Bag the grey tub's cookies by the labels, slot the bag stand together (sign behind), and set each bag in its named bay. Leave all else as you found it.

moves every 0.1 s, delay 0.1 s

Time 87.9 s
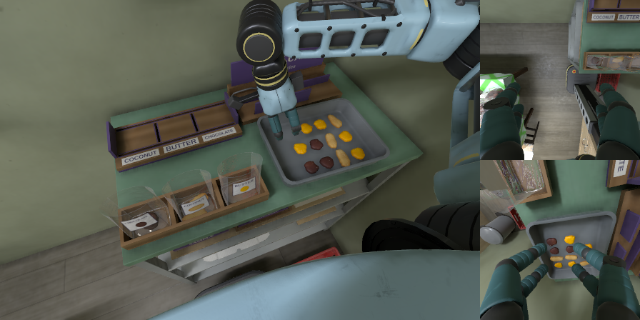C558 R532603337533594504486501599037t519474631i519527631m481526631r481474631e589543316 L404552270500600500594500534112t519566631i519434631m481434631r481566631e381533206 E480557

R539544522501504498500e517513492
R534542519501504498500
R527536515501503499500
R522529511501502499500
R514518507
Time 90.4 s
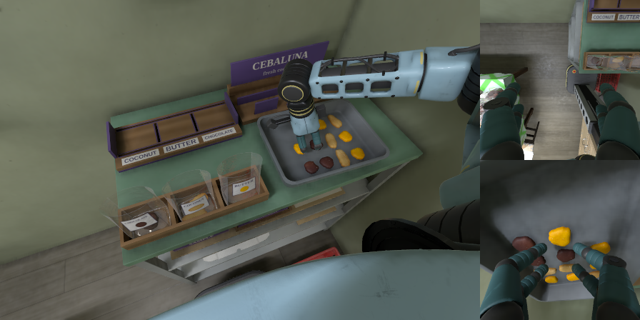C558 R552633347536593502495500600037t519474631i519527631m481526631r481474631e595554313 L404553270500600500594500534112t519566631i519434631m481434631r481566631e380533206 E480557

R501509499t500501500i500499500m500499500r500501500
Rt500503499i500496499m500496499r500505499
Rt500500501i500500501m500501500r500499500
R500501499t500500501r500499500
Rt500504500i500496500m500496500r500504500
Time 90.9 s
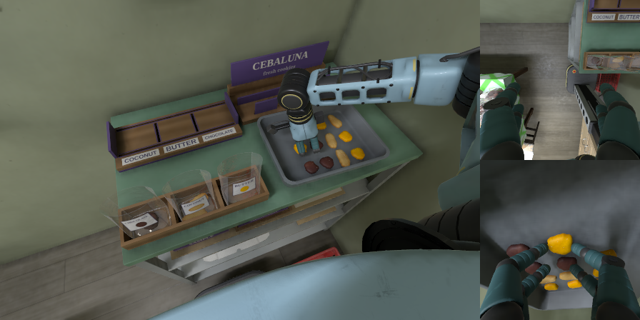C557 R552636347536593502495500600032t518476631i519524631m481523631r481477631e595554313 L404553270500600500594500534112t519566631i519434631m481434631r481566631e380533206 E480557

Rt500505500i500495500r500504500
Ri500494500r500504500
Rt501500500i500499500m500496501r500504501
Rm500496500r500504500
Rt500504499i500494498m500497499r500503499
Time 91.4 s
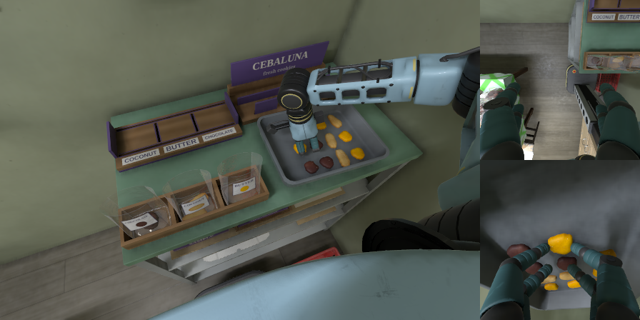C557 R552636347536593502495499600029t519478631i519523632m481519631r481481631e595554313 L404553270500600500594500534112t519566631i519434631m481434631r481566631e381533206 E480557

hold
R501500499t500505499
R501498499
R501495499
R501491500
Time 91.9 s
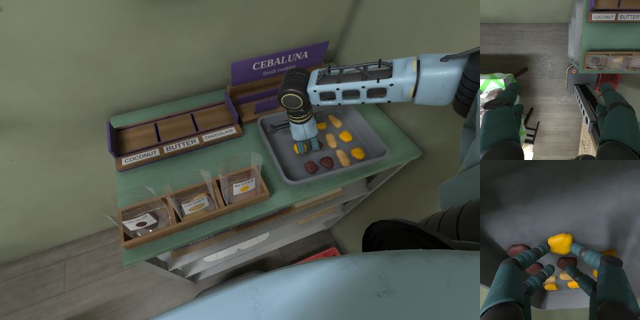C558 R552636347536593502495500600028t518479631i519523631m481516630r481484630e595554313 L404553270500600500594500534112t519566631i519434631m481434631r481566631e381533206 E480557

R501487499
R501484499
R501488499
hold
hold
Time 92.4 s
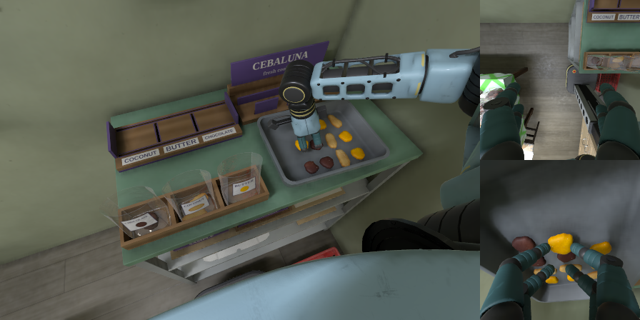C557 R552631347536593502495500600028t519479631i519523631m481516630r481484630e596553312 L404553270500600500594500534112t519566631i519434631m481434631r481566631e380533206 E480557

R500499499
hold
hold
R500487499
R500473499500499500500e502490498
R497457497499496501500e504483496
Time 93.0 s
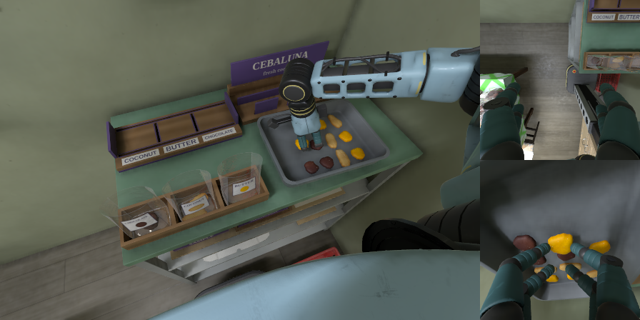C558 R552628347536593502495500600028t519479631i519523631m481516630r481484630e597552312 L404553270500600500594500534112t519566631i519434631m481434631r481566631e380533206 E480557

R492448495498491501500e504482496
R486448491497485502500e502485497
R482453489496480502500e499487499
R479462488495477502500e497488501
R478469488495476502500e496490502
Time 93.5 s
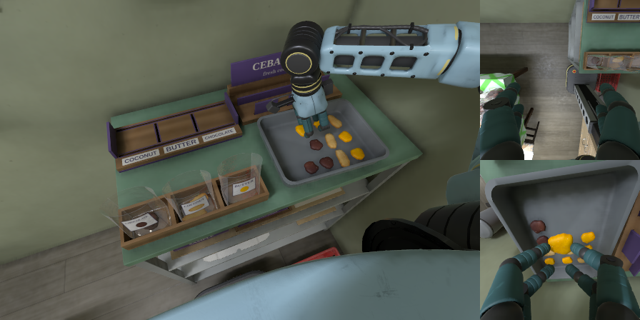C558 R546609344532594506474503597028t519479631i519523631m481516630r481484630e598546310 L404553270500600500594500534112t519566631i519434631m481434631r481566631e380533206 E480557

R478475488495476503500e493490503
R479478488495476503500
R479481487495476503500
R478482487495476503500
R478483487495476503500
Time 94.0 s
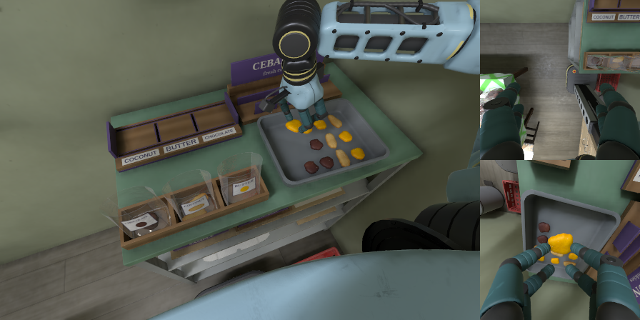C558 R537599339526596510442507581028t519479631i519523631m481516630r481484630e596542311 L404553270500600500594500534112t519566631i519434631m481434631r481566631e380533206 E480557

R478484487495476503500
R478485487495476503500
R478487486495476503500
R478488486495476503500
R478490485495476503500
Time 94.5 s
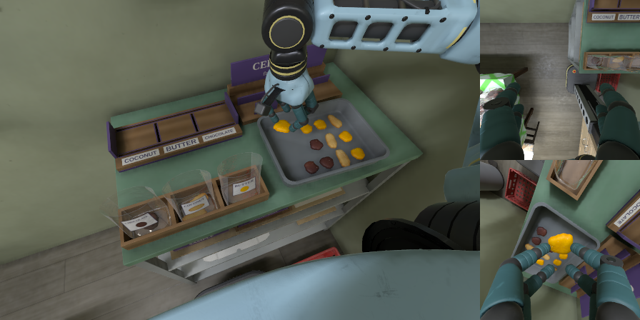C558 R528593334519598511418510556028t519479631i519523631m481516630r481484630e592540313 L404553270500600500594500534112t519566631i519434631m481434631r481566631e381533206 E480557

R478492485495476504500
R478494484495476504500e490494504
R478496484495476503500
R478498484495476503500
R478499484495476503500
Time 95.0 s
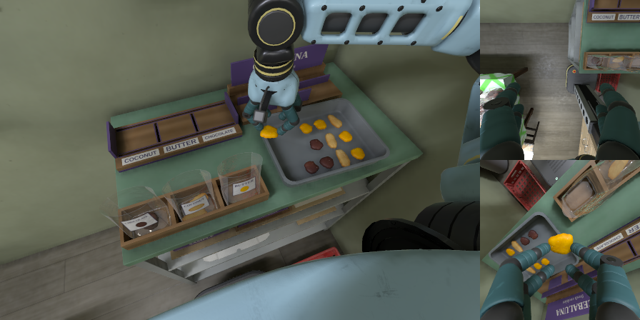C558 R518591328511599509403509525028t519479631i519523631m481516630r481484630e588538315 L404553270500600500594500534112t519566631i519434631m481434631r481566631e381533206 E480557

R478500483495476504500
R478501483495476504500
R478502483495476504500i501494499
R477502483495476503500
R477505483496477503500i501494499
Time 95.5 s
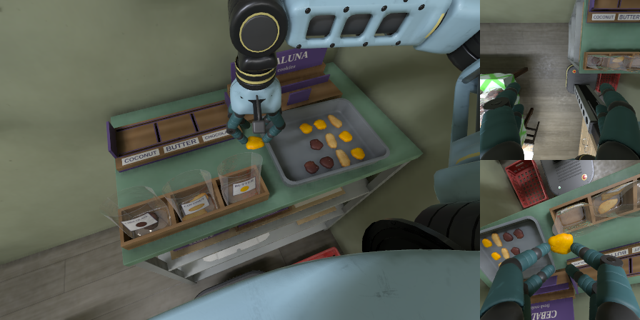C558 R508592321504600504401505490028t519479631i519523631m481516630r481484630e582538318 L404553270500600500594500534112t519566631i519434631m481434631r481566631e381533206 E480557

R479513484496478503500i501494499
R481521486496480503500i501494499e486507507
R488526490497486502500i501494498
R494526494i501494498
R499519497499497501500i501494498
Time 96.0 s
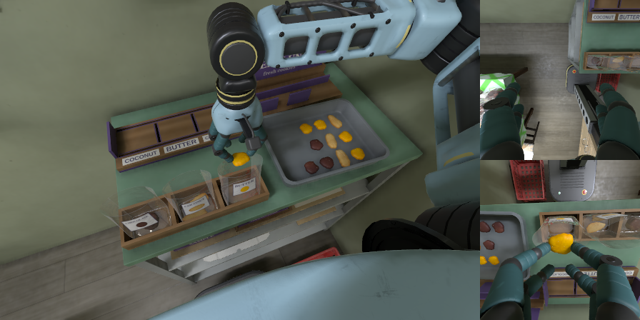C558 R501600316501600500406501466028t519479631i519523631m481516630r481484630e577541321 L404553270500600500594500534112t519566631i519434631m481434631r481566631e381533206 E480557

Ri502494499
R501503499500500501500i502494499
Ri502494499
Ri502494498
Ri502494498
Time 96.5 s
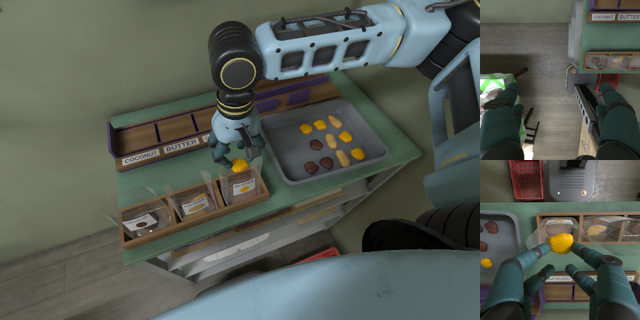C558 R501603316500600500406500465028t519479631i519523631m481516630r481484630e577543321 L404553270500600500594500534112t519566631i519434631m481434631r481566631e381533206 E480557

Rt500502499i501497499
Rt500501500i500500501
Rt500498500i500502500m500502500r500498500
Rt500495500i500504500m500505500r500495500
Rt500490500i500509500m500512501r500489501
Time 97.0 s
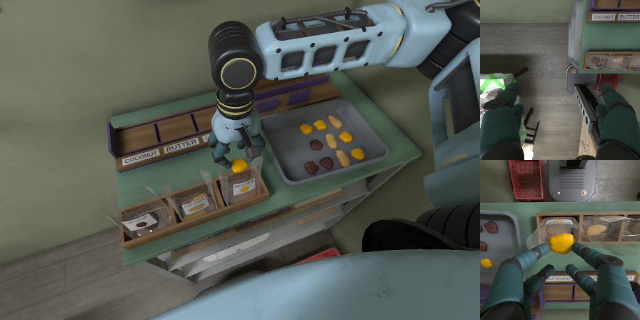C558 R501602316500600500406500465032t519477631i519525632m481518630r481482630e577543321 L404553270500600500594500534112t519566631i519434631m481434631r481566631e381533206 E480557

Rt500493500i500506500m500511501r500489501
Ri500503500m500509501
Ri500500499r500495500
Rr500497500
hold
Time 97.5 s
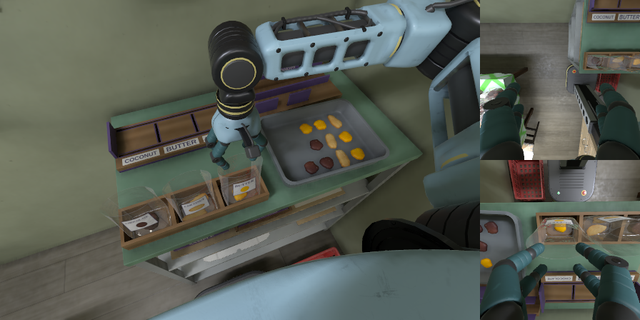C558 R501602316500600500406500465044t519470631i519530631m481529631r481470631e577543321 L404553270500600500594500534112t519566631i519434631m481434631r481566631e381533206 E480557

hold
R504489501501502500500
R508480504502506499500
R515478509503512499500
R520485512504518498500t500494500i500506500m500506500r500494500
R525492516505521498500t500486500i500514500m500515500r500486500
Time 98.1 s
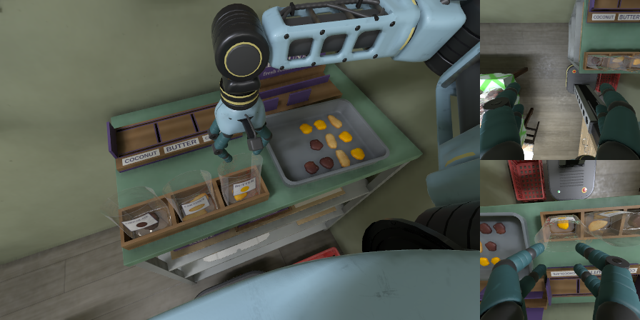C557 R504597319501600503403502475046t519469631i519531631m481530631r481469631e581541319 L404553270500600500594500534112t519566631i519434631m481434631r481566631e381533206 E480557

R526496517506523498500
R527498517506523497500
R526499516506523497500
R527501516506523497500r500498500e515499492
R527503515506523497500e515499492
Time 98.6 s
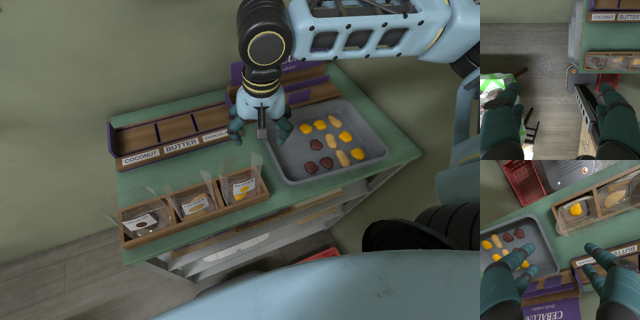C558 R515596326507599509401506508071t519456631i519544631m481544631r481457631e588541316 L404553270500600500594500534112t519566631i519434631m481434631r481566631e381533206 E480557

R527506514506523497500e515500492
R527507512506523497500
R528510511507523498500
R528512510507523498500
R528515509506523498500
